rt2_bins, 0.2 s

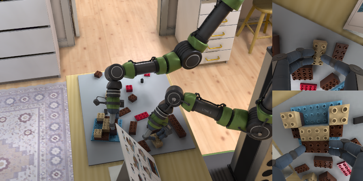R 642 -25 45, 4 12 -99, -23 -96 -13, 50, tips 0 -36 130, 12 31 123, -12 31 129. L 471 76 27, 1 0 -100, 94 33 1, 14, tips 0 16 129, 12 -15 131, -12 -16 131. Base. Camera 733 989 1200, -14 -72 -68, -98 18 0

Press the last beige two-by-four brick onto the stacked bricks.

0 128 128 129 118 129 128 184 128 128 128 128 129 129 128 128 128 128 128 128 128 128 128 255 128 128 128 128 128 128 128 128 128 128 128 128
